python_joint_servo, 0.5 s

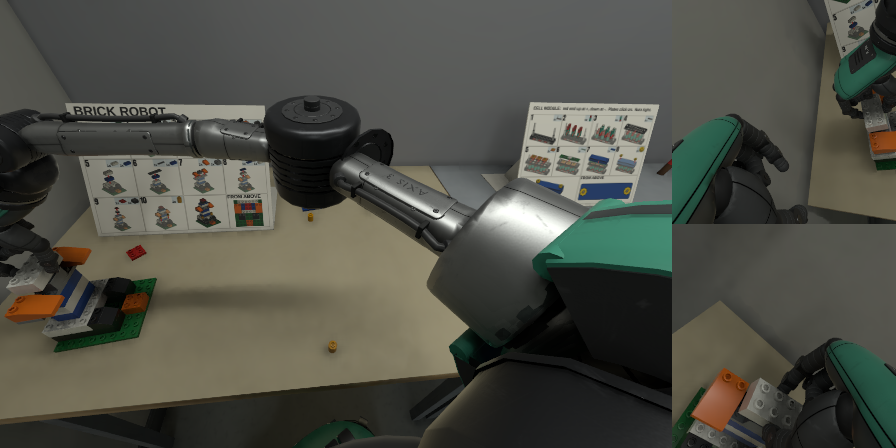R joints 96 -3 -92 55 98 -52 -12, 550 188 148, 1 -1 -100, 37 93 -1, 14, tips 16 26 124, 18 67 125, 6 45 63, -10 43 56, -22 42 51. L joints 105 83 -74 125 80 -85 45, 435 308 297, -1 -1 -100, -100 -8 1, 21, tips 15 -21 124, 15 -72 125, 7 -43 74, -10 -40 66, -22 -39 60. Torso joints 281. Base. Head -34 40. Camera 108 -48 489, 57 -43 -69, -56 -82 5
right.servo_j([1.667, -0.053, -1.611, 0.966, 1.713, -0.909, -0.214])
right.gripper.move(0.014)
right.move_thumb(0.016, 0.026, 0.124)
right.move_index(0.018, 0.067, 0.125)
right.move_middle(0.006, 0.045, 0.063)
right.move_ring(-0.010, 0.043, 0.056)
right.move_little(-0.022, 0.042, 0.051)
left.servo_j([1.830, 1.455, -1.285, 2.176, 1.394, -1.486, 0.794])
left.gripper.move(0.021)
left.move_thumb(0.015, -0.021, 0.124)
left.move_index(0.015, -0.072, 0.125)
left.move_middle(0.007, -0.043, 0.074)
left.move_ring(-0.010, -0.040, 0.066)
left.move_little(-0.022, -0.039, 0.060)
torso.move(0.281)
base.move(0.000, 0.000, 0.000)
head.move(-0.601, 0.697)

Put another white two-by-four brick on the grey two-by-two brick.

right.servo_j([1.641, -0.062, -1.615, 0.948, 1.703, -0.896, -0.230])
right.gripper.move(0.000)
right.move_thumb(0.017, 0.052, 0.115)
right.move_index(0.019, 0.041, 0.116)
left.servo_j([1.828, 1.453, -1.286, 2.171, 1.393, -1.484, 0.791])
left.move_thumb(0.015, -0.022, 0.124)
left.move_middle(0.007, -0.043, 0.075)
left.move_ring(-0.010, -0.040, 0.065)
left.move_little(-0.021, -0.039, 0.060)
head.move(-0.599, 0.697)
